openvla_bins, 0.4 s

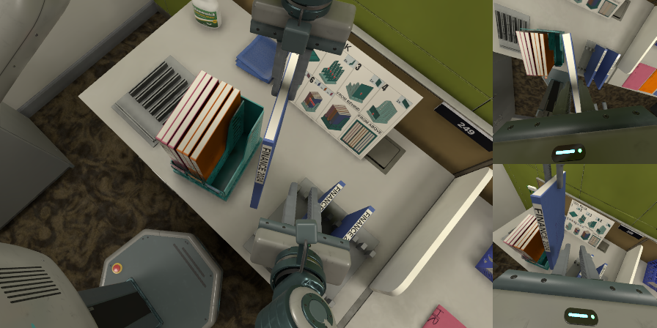R 99 52 590, 17 -49 85, 97 24 -6, 24. L 66 -129 574, -6 46 88, 96 28 -8, 18. Camera 1139, 0 -27 -96

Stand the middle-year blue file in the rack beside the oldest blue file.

150 136 180 80 119 155 47 68 114 143 160 150 155 0
